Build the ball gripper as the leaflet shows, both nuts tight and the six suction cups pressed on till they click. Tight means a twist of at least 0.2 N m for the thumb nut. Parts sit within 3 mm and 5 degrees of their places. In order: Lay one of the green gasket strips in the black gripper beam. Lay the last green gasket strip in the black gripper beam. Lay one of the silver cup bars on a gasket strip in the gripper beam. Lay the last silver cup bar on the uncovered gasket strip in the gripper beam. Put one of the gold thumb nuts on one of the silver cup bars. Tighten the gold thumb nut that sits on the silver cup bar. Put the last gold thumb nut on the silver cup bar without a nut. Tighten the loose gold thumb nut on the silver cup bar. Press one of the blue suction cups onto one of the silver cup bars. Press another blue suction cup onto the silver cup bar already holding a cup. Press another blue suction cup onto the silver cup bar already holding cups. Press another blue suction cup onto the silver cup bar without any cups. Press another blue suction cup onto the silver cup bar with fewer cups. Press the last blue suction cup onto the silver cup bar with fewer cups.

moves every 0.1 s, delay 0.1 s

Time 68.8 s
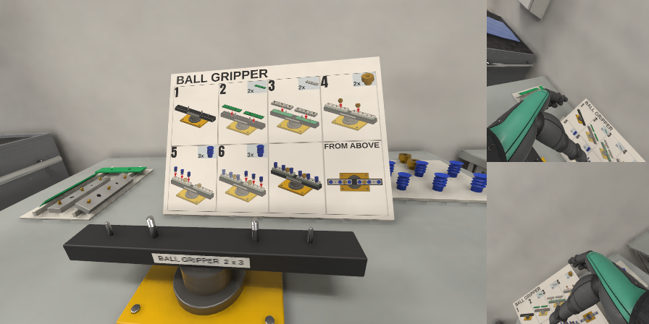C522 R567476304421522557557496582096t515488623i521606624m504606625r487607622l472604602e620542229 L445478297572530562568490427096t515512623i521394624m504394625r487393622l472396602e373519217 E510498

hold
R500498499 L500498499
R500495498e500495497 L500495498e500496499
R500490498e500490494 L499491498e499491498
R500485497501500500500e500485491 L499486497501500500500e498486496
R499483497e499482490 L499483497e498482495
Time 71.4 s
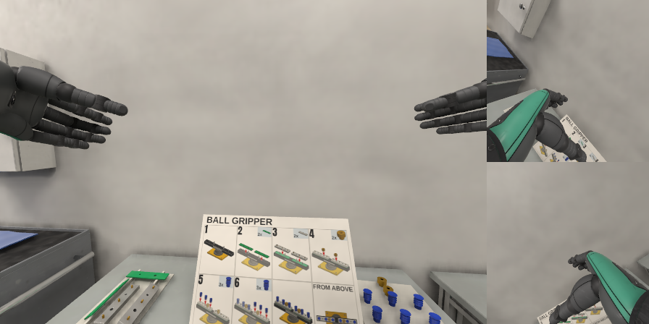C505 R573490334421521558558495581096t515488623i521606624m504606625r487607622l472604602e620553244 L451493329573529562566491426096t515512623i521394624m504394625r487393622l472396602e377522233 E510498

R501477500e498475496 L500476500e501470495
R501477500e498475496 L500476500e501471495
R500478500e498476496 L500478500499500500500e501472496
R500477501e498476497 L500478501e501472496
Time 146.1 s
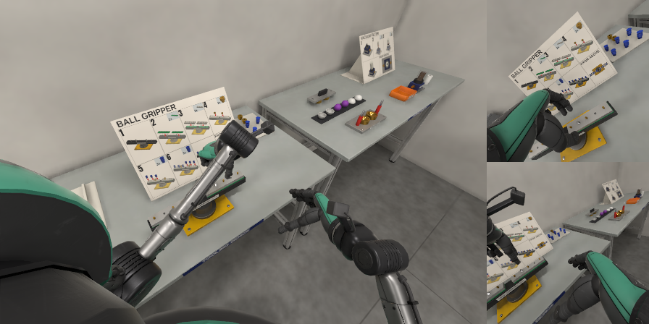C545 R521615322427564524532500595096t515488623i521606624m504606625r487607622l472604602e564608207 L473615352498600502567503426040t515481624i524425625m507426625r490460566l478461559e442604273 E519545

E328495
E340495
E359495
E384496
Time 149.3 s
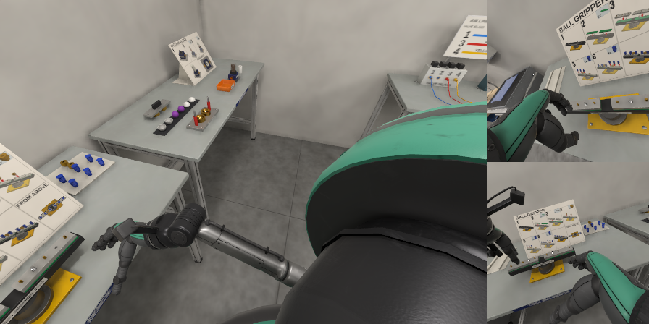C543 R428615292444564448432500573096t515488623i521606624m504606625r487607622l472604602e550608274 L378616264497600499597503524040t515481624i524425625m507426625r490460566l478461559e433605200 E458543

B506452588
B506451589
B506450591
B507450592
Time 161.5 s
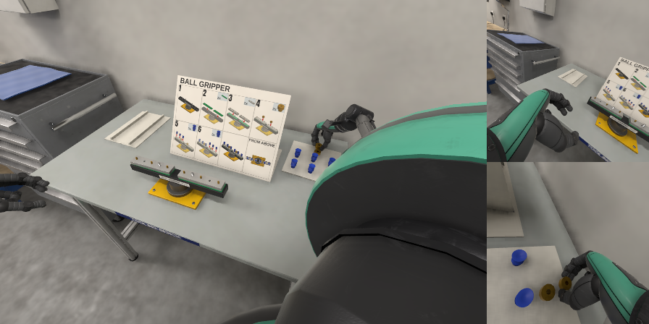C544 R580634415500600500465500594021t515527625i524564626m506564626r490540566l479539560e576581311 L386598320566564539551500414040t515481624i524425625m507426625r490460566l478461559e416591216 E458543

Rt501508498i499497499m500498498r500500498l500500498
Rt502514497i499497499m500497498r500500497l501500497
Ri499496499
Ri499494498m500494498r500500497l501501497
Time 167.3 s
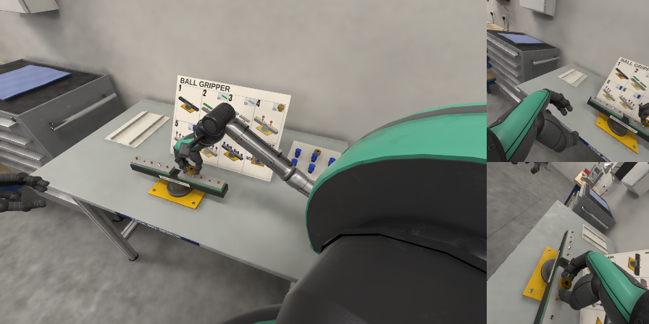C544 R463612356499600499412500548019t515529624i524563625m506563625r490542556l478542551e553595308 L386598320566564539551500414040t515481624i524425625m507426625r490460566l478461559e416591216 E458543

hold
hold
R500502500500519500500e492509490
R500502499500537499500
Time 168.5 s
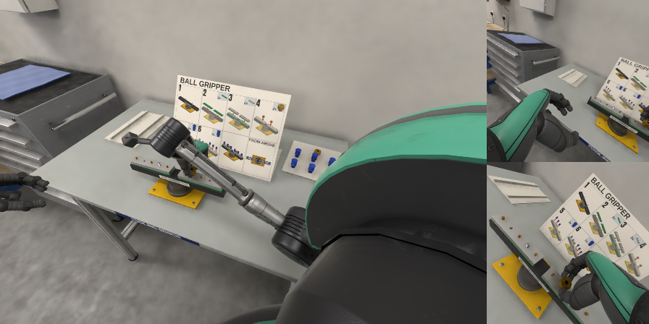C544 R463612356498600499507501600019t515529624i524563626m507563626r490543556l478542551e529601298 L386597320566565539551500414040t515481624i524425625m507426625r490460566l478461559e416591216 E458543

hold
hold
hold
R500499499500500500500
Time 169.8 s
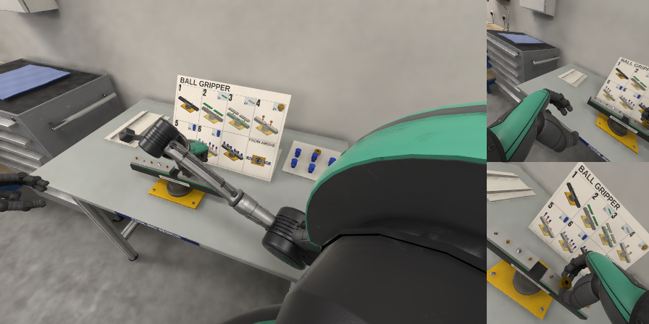C544 R463612356499600499526501597021t515529624i524564626m506564626r490543556l478542551e526600297 L386598320566564539551500414040t515481624i524425625m507426625r490460566l478461559e416591216 E458543

R500501499t500499500i500501500m501501501
Rt500499500i500501500m500501500
R500501499500498500500t500498500i500502500m500502500
R499500500500492500500t500497500i500502500m500502500
R499500500500486500500t500494500i500507500m500508500r500499502l500499501
R499500501500482500500t500489500i499511500m500514499l500499503
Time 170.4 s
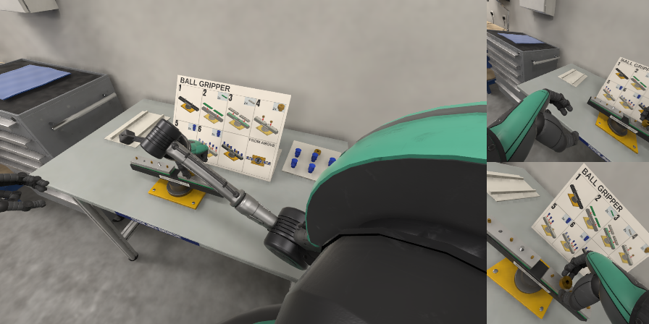C544 R463613356499600499519501598026t515526624i524567626m506567626r490543556l478542551e527601298 L386598320566564539551500414040t515481624i524425625m507426625r490460566l478461559e416591216 E458543

R499500501500481500500t500485500i499515500m500516499r500498506l500498506
R499499502500481500500t500485500i500514499m500513499r500499504
R499499502499481500500m500507500l500500502
R499499502499482501500i500504500r500500502l501500502
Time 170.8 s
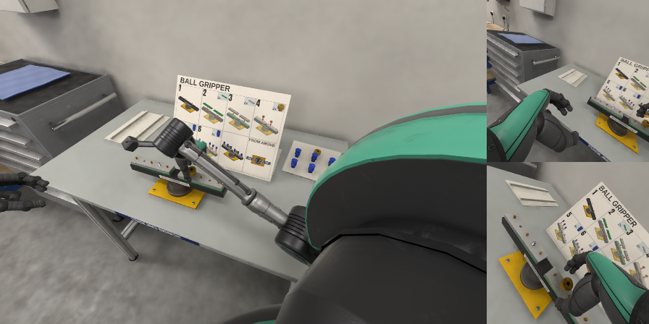C544 R462613356500600499496501600056t515512624i524582626m507584625r490541561l478539556e533601299 L386597320566564539551500414040t515481624i524425625m507426625r490460566l478461559e416591216 E458543

R499499501500482501500t500499500
R499499501500481501500r500500502
R500500501500481500500r500500502l500500502
R499500501500481500500r500500502
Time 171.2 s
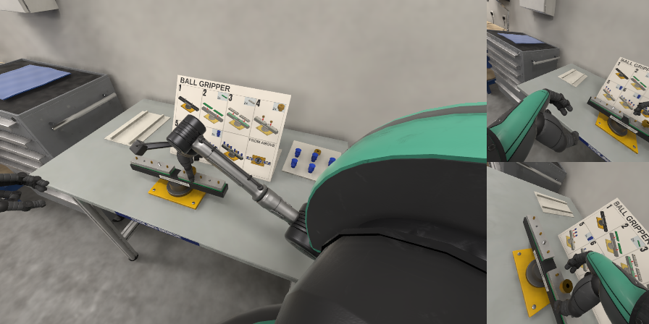C544 R461612357500600499467501594064t515507624i524586626m507586625r490541564l479539558e538601300 L386597320566564539551500414040t515481624i524425625m507426625r490460566l478461559e416591216 E458543

R499500502500482501500
R499499502500482501500r500499501
R499499501500482501500
R499499501500481501500
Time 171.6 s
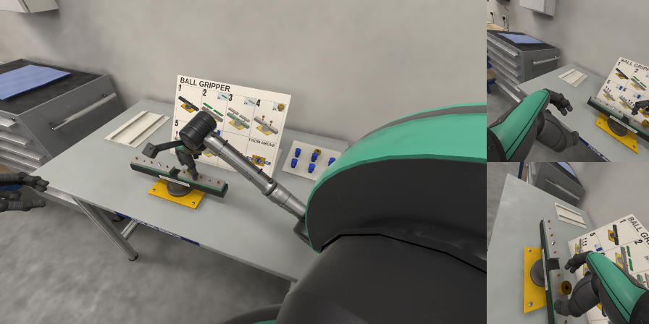C544 R461612357500600499444501583064t515507624i524586626m507586625r490540566l478539559e543599302 L386597320566564539551500414040t515481624i524425625m507426625r490460566l478461559e416591216 E458543

R499500501500483501500
R500500501500489500500
hold
hold
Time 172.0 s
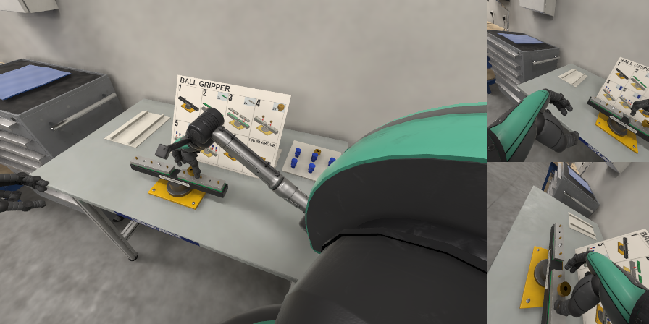C544 R461612358500600500429500570064t515507624i524586626m507586625r490540566l479539559e546598305 L386597320566564539551500414040t515481624i524425625m507426625r490460566l478461559e416591216 E458543

hold
R496501504
R492502507
R488502505
R487501501
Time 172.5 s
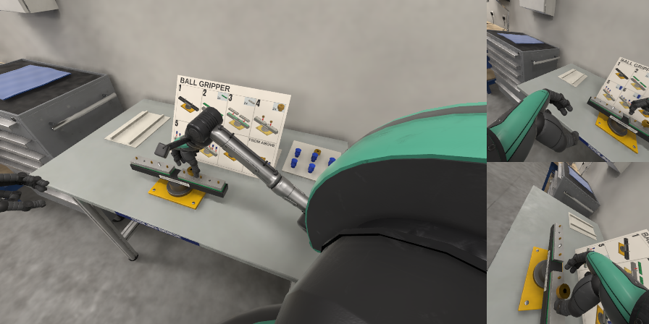C544 R460613359500600500429501570064t515507624i524586626m507586625r490540566l478539559e545597306 L386597320566564539551500414040t515481624i524425625m507426625r490460566l478461559e416591216 E458543

R487500500
R488499502t502505500
R489500505t502507501
R492500509t501509501
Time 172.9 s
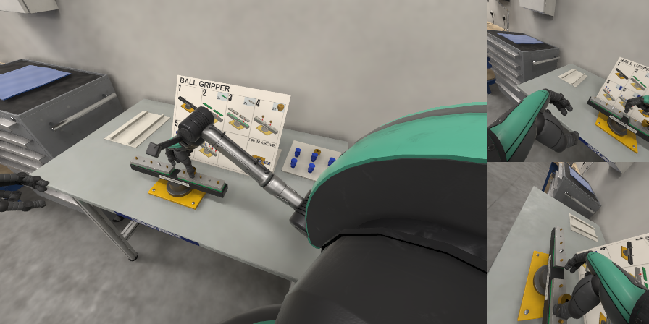C544 R455613360501600499429501570070t514502624i524586626m507586625r490540566l479539559e540597307 L386597320566565539551500414040t515481624i524425625m507426625r490460566l478461559e416591216 E458543

R496499512
R500499513t498509500
R505500512t495508500
R509500511t493505499
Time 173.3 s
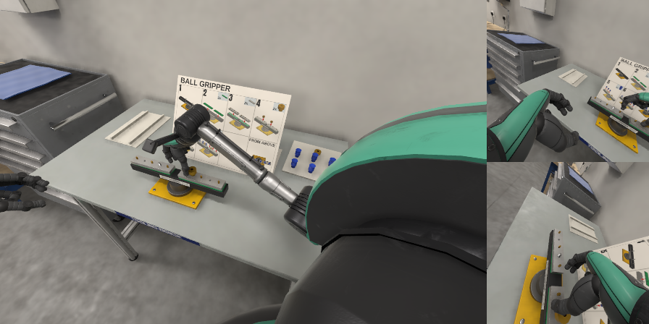C544 R452613363500600499429501571063t521508625i524586626m507586625r490540566l478539559e538596308 L386598320566564539551500414040t515481624i524425625m507426625r490460566l478461559e416591216 E458543

R512501508t491501499
R514501504t490496499
R514501499t490491500
R513501495t492487500
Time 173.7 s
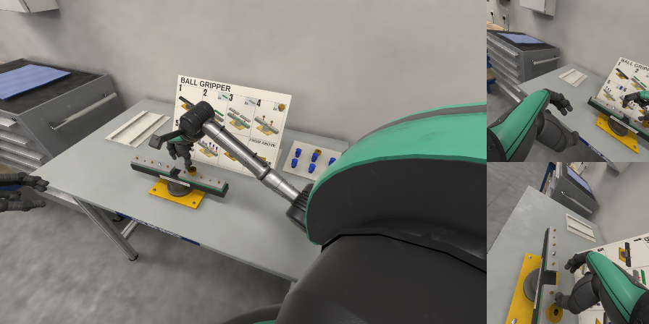C544 R455613366500600500429500571051t517520624i524586626m507586625r490540566l479539559e540595309 L386598320566564539551500414040t515481624i524425625m507426625r490460566l478461559e416591216 E458543

R510501490t496483500
R506501487t501484500
R501500487t504487500
R496500488t507492500
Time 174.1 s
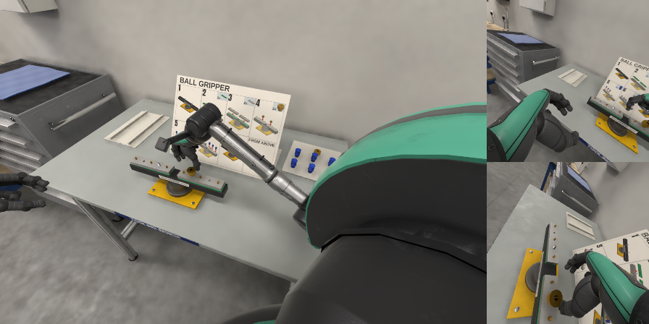C544 R459613363500600500429500570064t507508623i524586626m507586625r490540566l479539559e543596307 L386597320566565539551500414040t515481624i524425625m507426625r490460566l478461559e416591216 E458543

R493500491t505500501
R491500495t504505501
R490500499t502506501
R490499502t502506501
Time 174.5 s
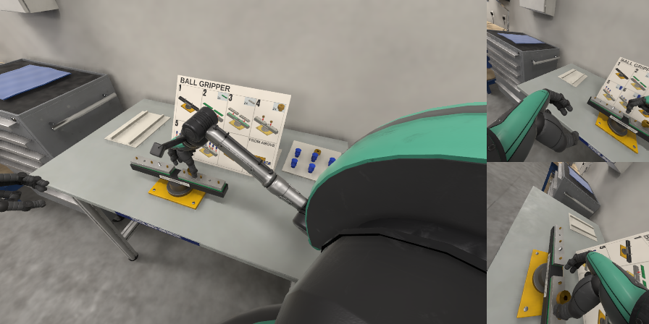C544 R457613360500600500429500570070t514501624i524586626m507586625r490540566l479539559e543597306 L386597320566564539551500414040t515481624i524425625m507426625r490460566l478461559e416591216 E458543

R490499505t502508501
R492500508t501510500
R495500511t500511500
R500500513t498511500
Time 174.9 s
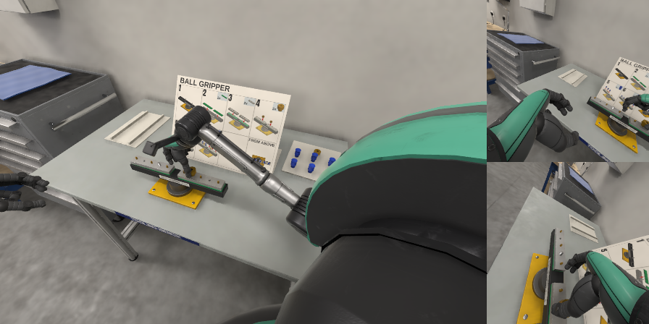C544 R453613361500600499429501570069t518502624i524586626m507586625r490540566l479539559e539597308 L386597320566564539551500414040t515481624i524425625m507426625r490460566l478461559e416591216 E458543

R504499513t495508500
R509500511
R512500508t492501500
R514501504t491497500
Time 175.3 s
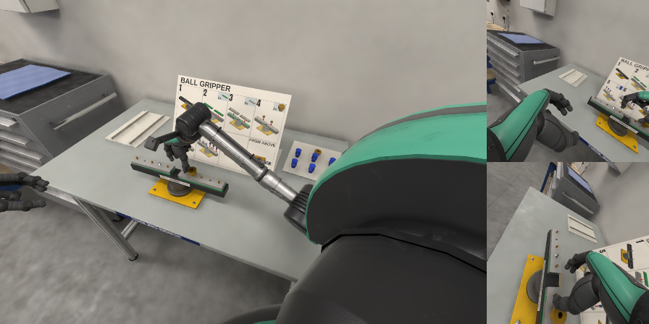C544 R453613364500600499429501571058t521514624i524586626m507586625r490540566l478539559e539596309 L386598320566564539551500414040t515481624i524425625m507426625r490460566l478461559e416591216 E458543

R514501499t490492500
R513502495t492487500
R510502491t496484500
R506501488t500483500
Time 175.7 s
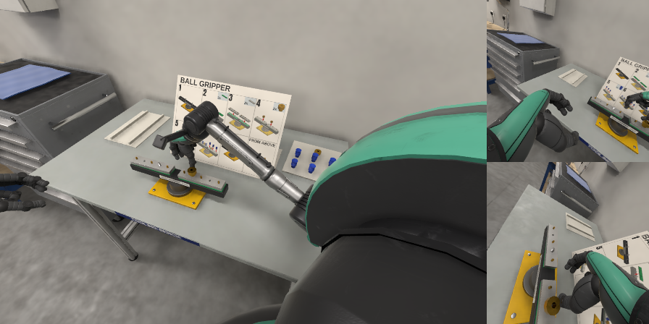C544 R457613365500600500429500571052t510519624i524586626m507586625r490540566l478539559e542596308 L386598319566564539551500414040t515481624i524425625m507426625r490460566l478461559e416591216 E458543

R501500487t504486499
R496500488t506491499
R492500491t506498500
R491500495t504504501
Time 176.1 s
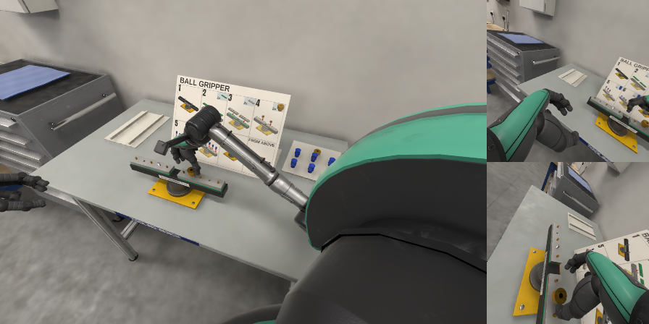C544 R458613361500600500429500570070t511501623i524586626m507586625r490540566l479539559e544597306 L386597320566564539551500414040t515481624i524425625m507426625r490460566l478461559e416591216 E458543

R490500499t503506501
R490499501t501506501
R490499505t502508501
R492500509t501509501
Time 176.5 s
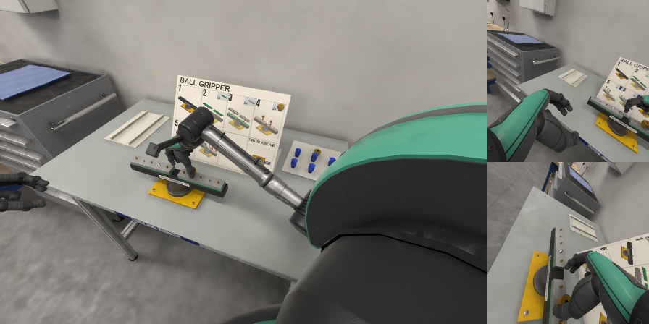C544 R454613360500600500429501570071t515501624i524586626m507586625r490540566l479539559e540597307 L386597320566565539551500414040t515481624i524425625m507426625r490460566l478461559e416591216 E458543

R496500512t500510501
R500500513t497511500
R505500512
R509500511t493506499
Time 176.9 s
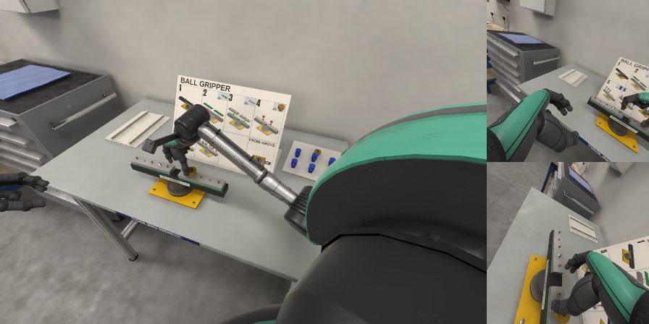C544 R452613363500600499429501571063t521508625i524586626m507586625r490540566l479539559e538596308 L386598320566564539551500414040t515481624i524425625m507426625r490460566l478461559e416591216 E458543

R512500508t492501499
R513501504t490496500
R513501499t491492500
R513501495t493488500
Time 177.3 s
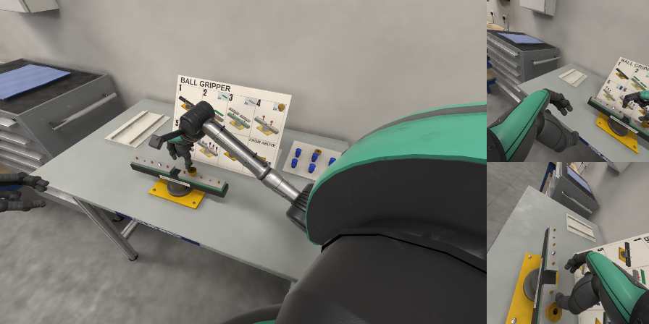C544 R455613366500600500429500571051t517520624i524586626m507586625r490540566l478539559e540595309 L386598320566564539551500414040t515481624i524425625m507426625r490460566l478461559e416591216 E458543

R510501491t497484500
R506501488t501483500
R501501487t504486500
R497500488t506491500
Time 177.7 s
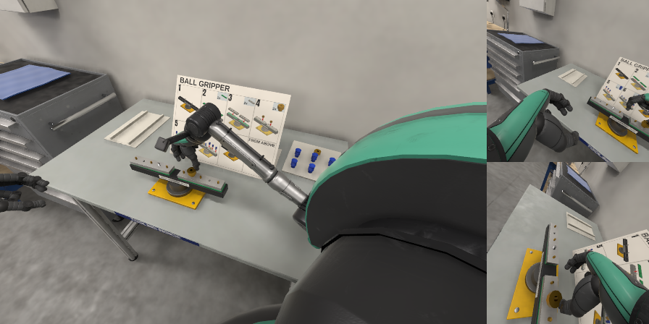C544 R458613363500600500429500570062t507509623i524586626m507586625r490540566l479539559e543596307 L386598320566565539551500414040t515481624i524425625m507426625r490460566l478461559e416591216 E458543

R492500491t507496501
R490500495t504503501
R490500499t502506501
R490500501t501507500
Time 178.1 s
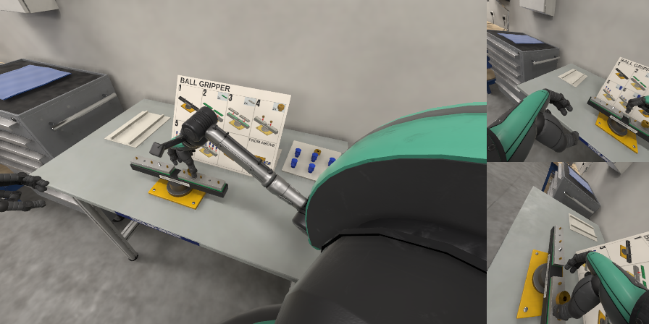C544 R456613360500600500429500570071t514500624i524586626m507586625r490540566l479539559e542597306 L386597320566564539551500414040t515481624i524425625m507426625r490460566l478461559e416591216 E458543

R491499505t501508500
R492499508t501509500
R496499511t499510500
R500500513t497509500
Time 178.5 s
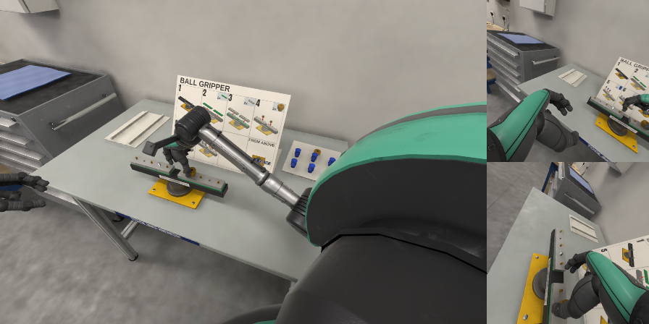C544 R453613361500600499429501571069t518503624i524586626m507586625r490540566l479539559e539597308 L386597320566564539551500414040t515481624i524425625m507426625r490460566l478461559e416591216 E458543

R505500513t496508500
R509500512t493505500
R512500508t492501500
R513501504t491496500
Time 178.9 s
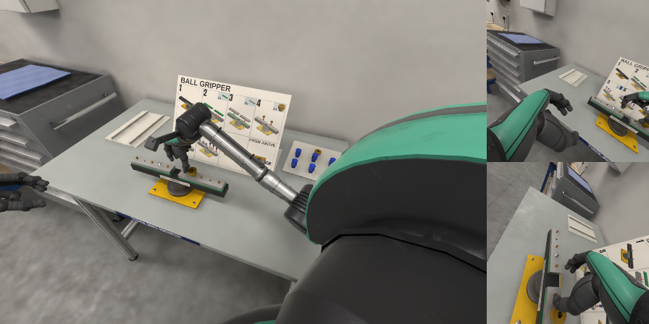C544 R453613365500600499429501571056t521515624i524586626m507586625r490540566l479539559e539596309 L386598320566564539551500414040t515481624i524425625m507426625r490460566l478461559e416591216 E458543

R514501499t491492500
R513501495t493488500
R510501491t496485500
R506501488t501484500
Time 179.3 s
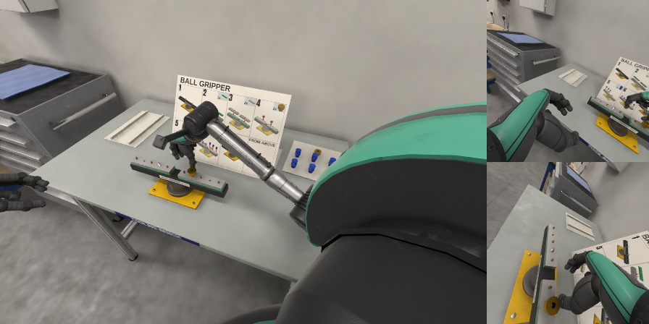C544 R457613365500600500429500571053t510518624i524586626m507586625r490540566l479539559e542596308 L386598319566564539551500414040t515481624i524425625m507426625r490460566l478461559e416591216 E458543

R501501487t504487500
R498500488t506491500
R501498488t506496501
R507497489t505499501
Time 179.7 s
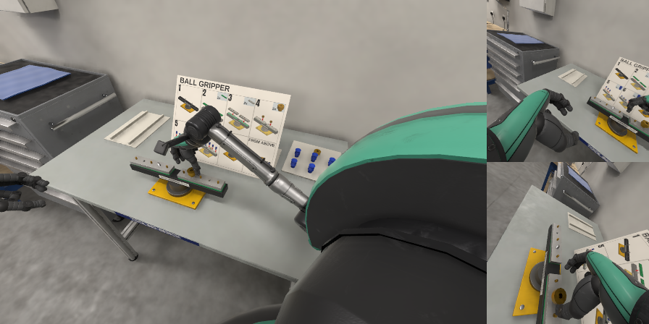C544 R458613361500600500429500570070t511502624i524586626m507586625r490540566l479539559e544597306 L386597320566564539551500414040t515481624i524425625m507426625r490460566l478461559e416591216 E458543

R508498492t503505501
Rt501507500
hold
hold
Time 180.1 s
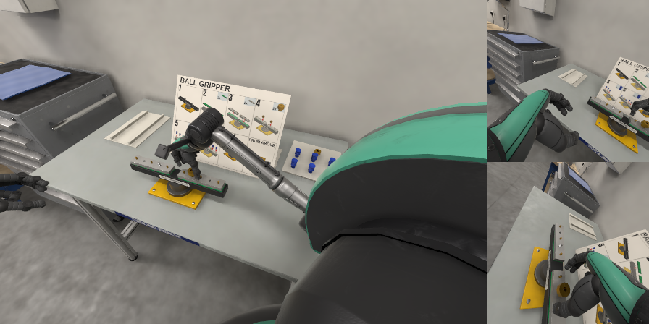C544 R460612358500600500429500570067t515504625i524586626m507586625r490540566l479539559e546598305 L386597320566564539551500414040t515481624i524425625m507426625r490460566l478461559e416591216 E458543

hold
R496501504
R493502507
R489502506
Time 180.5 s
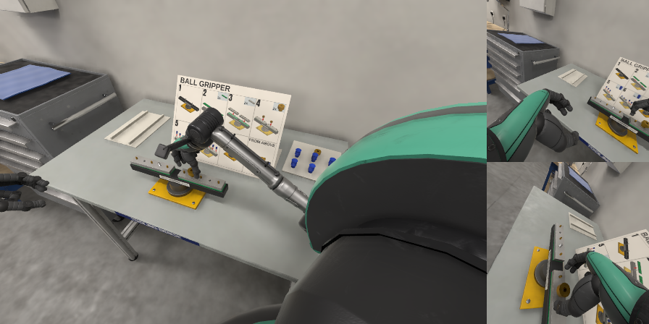C544 R460613358500600500429500570064t515507624i524586626m507586625r490540566l479539559e546598305 L386597320566564539551500414040t515481624i524425625m507426625r490460566l478461559e416591216 E458543

R488501502
R488499500t500502500
R488499501t501505500
R490499505t501507501
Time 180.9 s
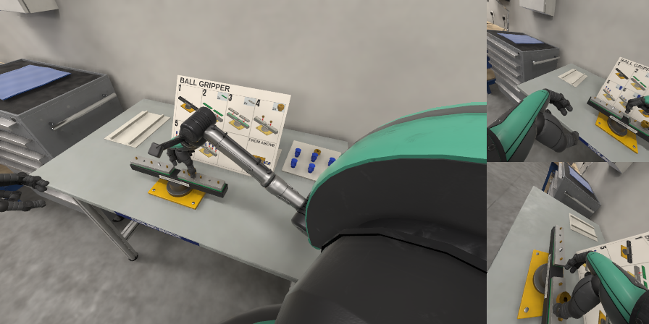C544 R456613360501600499429501570069t514502624i524586626m507586625r490540566l479539559e542597306 L386597320566565539551500414040t515481624i524425625m507426625r490460566l478461559e416591216 E458543

R492500508t500508501
R495500511t499509501
R499500512t497510500
R503499512
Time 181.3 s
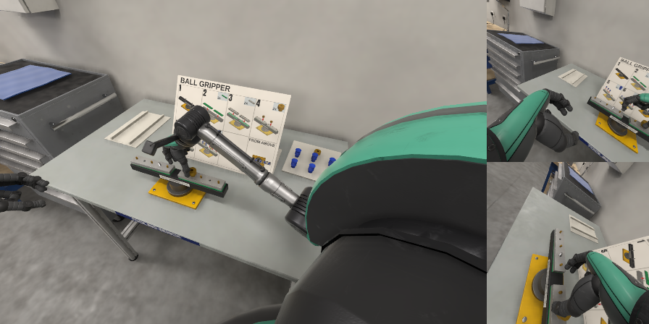C544 R452613362500600499429501571067t519505625i524586626m507586625r490540566l479539559e539596308 L386597320566564539551500414040t515481624i524425625m507426625r490460566l478461559e416591216 E458543

R508500511t494505499
R511500508t492501499
R513500505t491497500
R513501500t492493500
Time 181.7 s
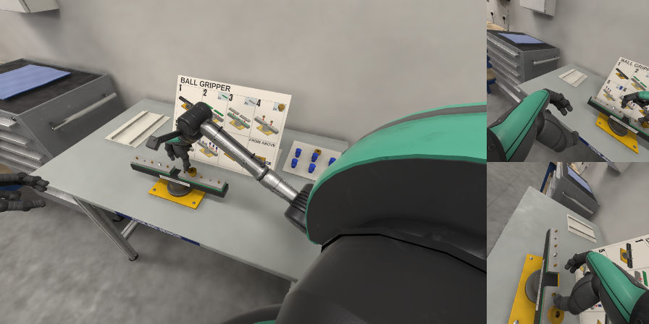C544 R454613365500600500429500571055t519517624i524586626m507586625r490540566l479539559e539595309 L386598320566564539551500414040t515481624i524425625m507426625r490460566l478461559e416591216 E458543

R512501496t494490500
R510501492t497487500
R508501490t500484500
R503501487t503484500
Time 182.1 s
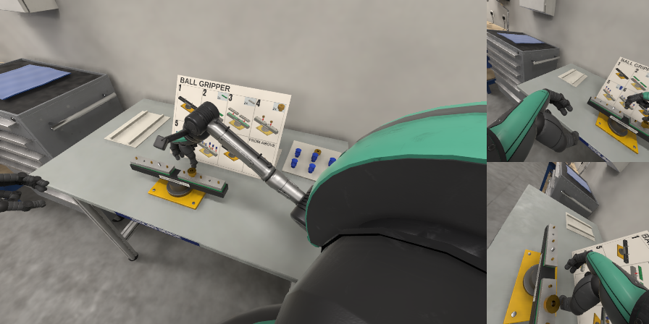C544 R458613365500600500429500571055t508517624i524586626m507586625r490540566l479539559e542596308 L386598319566564539551500414040t515481624i524425625m507426625r490460566l478461559e416591216 E458543

R499500487t506488500
R495500488t508493500
R493500492t506499500
R491500496t503504501
